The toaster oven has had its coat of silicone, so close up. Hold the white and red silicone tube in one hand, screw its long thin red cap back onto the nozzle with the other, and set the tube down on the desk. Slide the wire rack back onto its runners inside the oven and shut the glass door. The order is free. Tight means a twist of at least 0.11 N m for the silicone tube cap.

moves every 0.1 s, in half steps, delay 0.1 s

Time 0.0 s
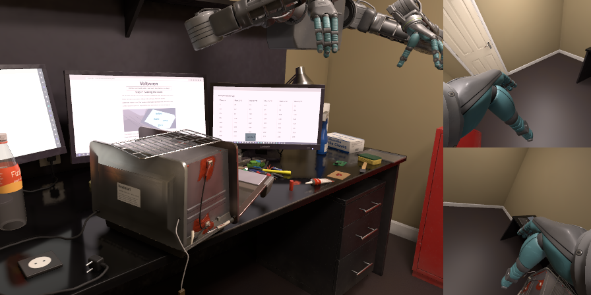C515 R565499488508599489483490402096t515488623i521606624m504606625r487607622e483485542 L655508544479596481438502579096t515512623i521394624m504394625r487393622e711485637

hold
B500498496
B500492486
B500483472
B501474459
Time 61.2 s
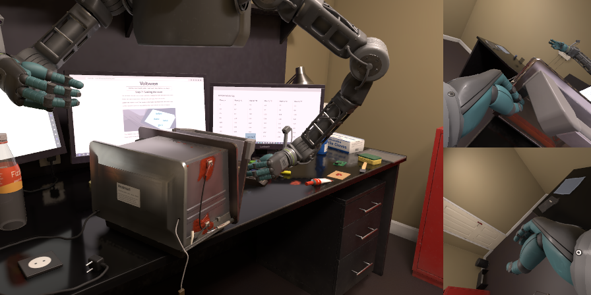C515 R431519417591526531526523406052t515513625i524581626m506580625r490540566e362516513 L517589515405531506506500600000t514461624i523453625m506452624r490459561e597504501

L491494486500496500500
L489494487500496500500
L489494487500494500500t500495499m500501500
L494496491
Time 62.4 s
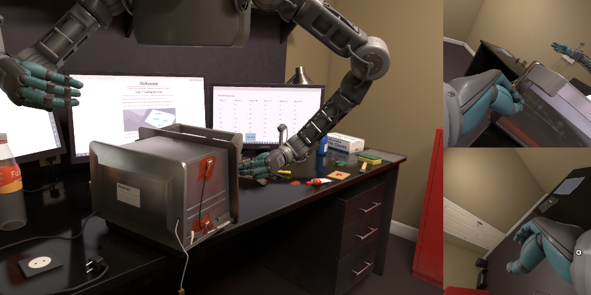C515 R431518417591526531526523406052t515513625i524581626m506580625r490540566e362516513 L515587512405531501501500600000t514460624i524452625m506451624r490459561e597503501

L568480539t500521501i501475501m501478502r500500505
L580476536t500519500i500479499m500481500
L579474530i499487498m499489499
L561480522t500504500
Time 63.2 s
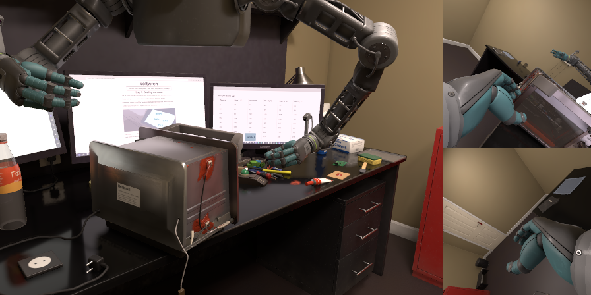C515 R431519417591526531526523406052t515513625i524581626m506580625r490540566e362516513 L537580522405531501501500600042t514482625i524425625m506425625r490459566e602495502

hold
hold
hold
hold
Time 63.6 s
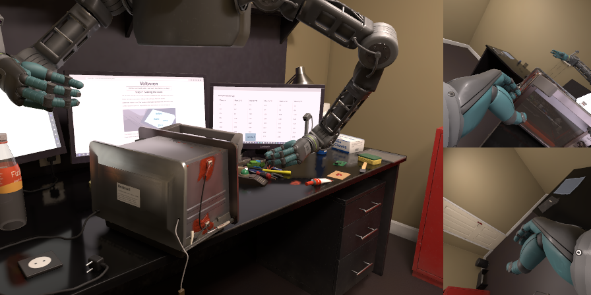C515 R431519417591526531526523406052t515513625i524581626m506580625r490540566e362516513 L537580522405531501501500600042t515482625i523425625m506425625r490459566e602495502

hold
hold
hold
hold
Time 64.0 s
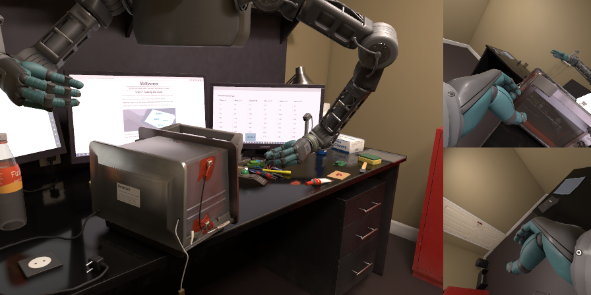C515 R431519417591526531526523406052t515513625i524581626m506580625r490540566e362516513 L537580522405531501501500600042t515482625i523425625m506425625r490459566e602495502

done
